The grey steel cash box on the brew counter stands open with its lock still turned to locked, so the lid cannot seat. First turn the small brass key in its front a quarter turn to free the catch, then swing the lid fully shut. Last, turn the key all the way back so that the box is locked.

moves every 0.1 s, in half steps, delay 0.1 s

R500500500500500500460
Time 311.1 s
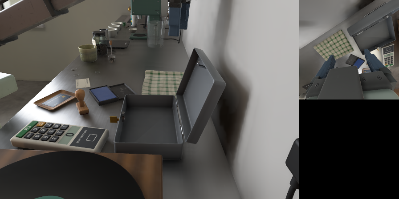C529 R521534414500600500465500407094e498486419

R494502496500500500460
R485504491500498500460
R469508480
R450512467500496498460
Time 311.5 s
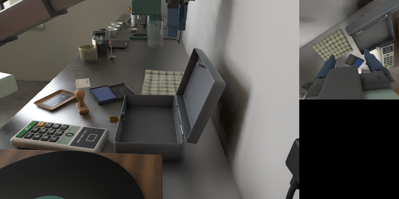C529 R519534413500600500465500406087e497486418

R431520454500494498460
R415526445498490498460
R410532438498490496464
R406534438500490496500
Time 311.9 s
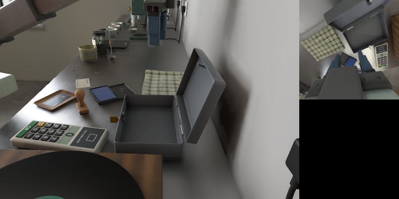C529 R503539402502600500471500404052e482490410

R406540436500488498500
R410544438498488498500
R414552437498486496500
R417560441498484496500
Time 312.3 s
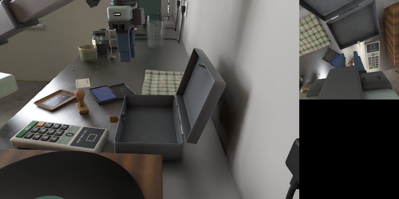C529 R483548389505600500479501402028e461499398

R435564450498484496500
R450566459498484496500
R472560474498484496500
R487554485498486496500
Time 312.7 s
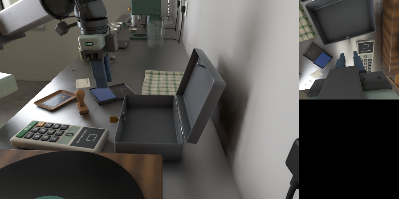C529 R470562378508600500491500400028e445511389

R498540492498490496500
R502526496
R502514498500498500500
hold
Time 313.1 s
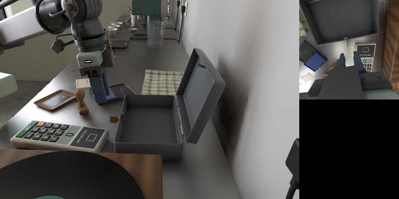C529 R469570377510599500497500400028e442520387

hold
R500500500
R504508500
R508520500
R512536503
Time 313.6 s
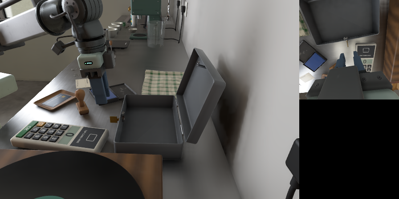C529 R470571377510599500498500400028e442521387

R516548503
R514556501
R510554501
R506546500
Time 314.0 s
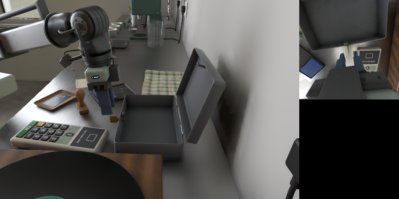C529 R473580377510599500498500400028e445529388

R506536500
R504524500
R502514500
R500506500
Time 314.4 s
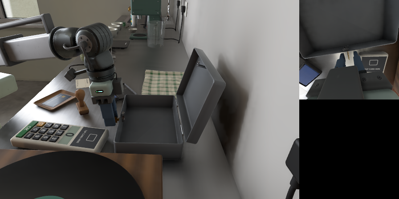C529 R474589377510599500498500400028e445536388

hold
hold
hold
R500498502500500500472
R500496502
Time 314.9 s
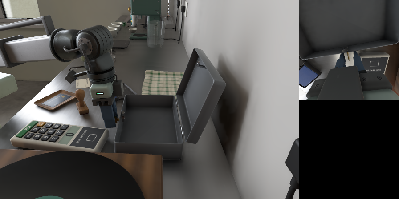C529 R474589377510599500498500400028e445537388

hold
hold
hold
hold
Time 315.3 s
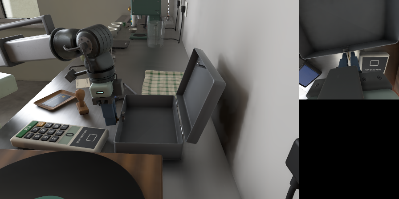C529 R474589377510599500498500400009e445537388

hold
hold
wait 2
R500500500492500500500
R500500500482500499500
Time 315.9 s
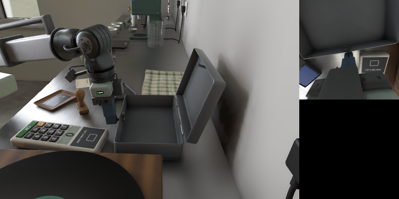C529 R474589378510599500498500400002e445537388

R500500498474500500500
R500500498466500500500
R500500496462500500500
R500500498462500500500
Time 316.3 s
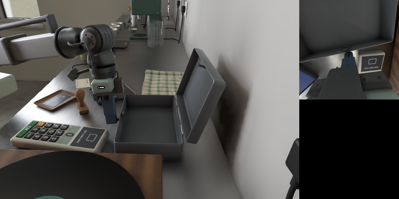C529 R474589377510598482498482402002e445538397

R500500496464500500500
R500498496462500500500
R500498496462500500500
R500498498462500502500
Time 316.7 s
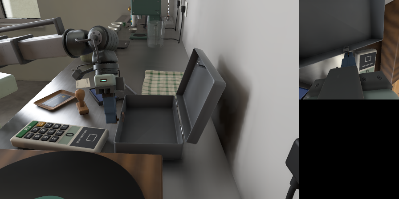C529 R474589376510589456498456410002e445542409

R500498498464500502500
R500498498466500500500
R500498498474500500500
R500498500484500501500
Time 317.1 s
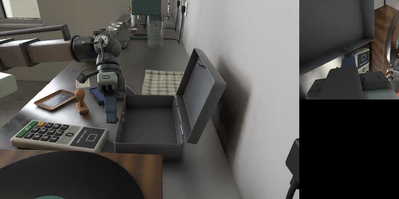C529 R474588376509574434498433425002e444549420

hold
hold
hold
R500498500498500500516
hold
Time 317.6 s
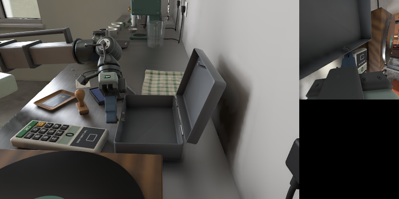C529 R474588376509570429499429430002e444551423

hold
hold
hold
R500502500
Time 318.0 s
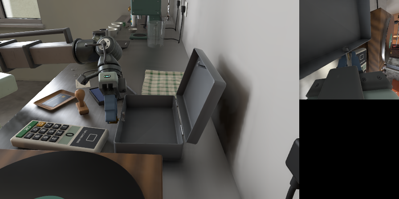C529 R474588376509569428499428431018e444551423

hold
hold
hold
R500496506508500500527
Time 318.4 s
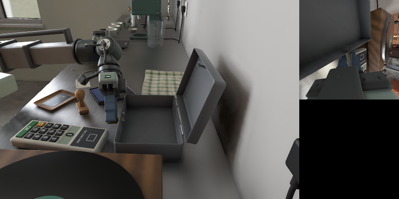C529 R474588376509569428499428431018e444552423

R497492510518500499500
R497486512532502498500
R499480510544502499500
R500476500552500499500
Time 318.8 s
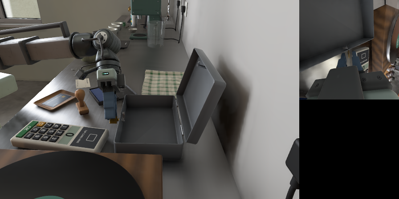C529 R473586378509580441498441419026e444546420

R498478492554498499500
R499486484552500499500
R499494480548500499500
R499500480536500498500
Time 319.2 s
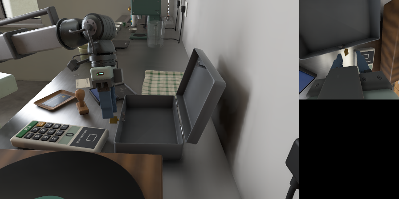C529 R473582376510597476498476403045e445533401

R499506482524500499500
R499512490
R500514496504500500500
R500514502
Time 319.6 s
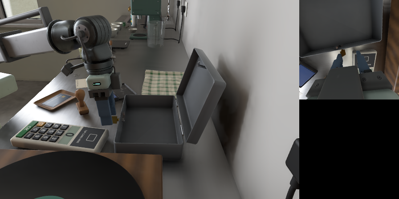C529 R473584373510599491498491400045e445532388

R502514502
R502518502
R502524502
R502528502498500500500
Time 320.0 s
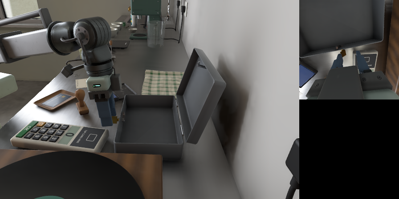C529 R473584373510599492498492400044e445533388

R502528500
R502524498
hold
hold
R500508498
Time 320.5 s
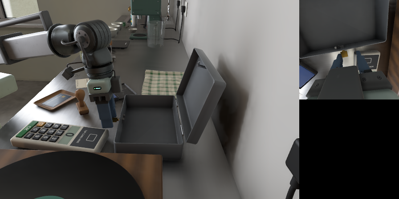C529 R473586374511599493498493400045e445534388

R500496498
R502468496496496500500
R506440496496486500500
R516424495494470500500
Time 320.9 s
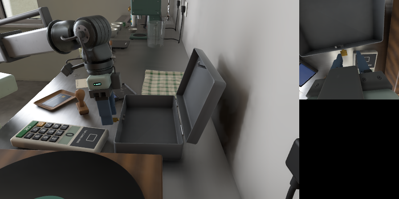C529 R473581373511599492501492400045e445532388

R526420496492454498500
R540420494490444497500
R551424493490438497500
R561428490492438500500
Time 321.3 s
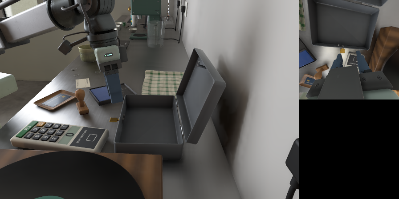C529 R480564372515598490535485407045e448517388

R567434490492440500500
R577438491490438497500
R581444491490438497500
R587452489492440498500
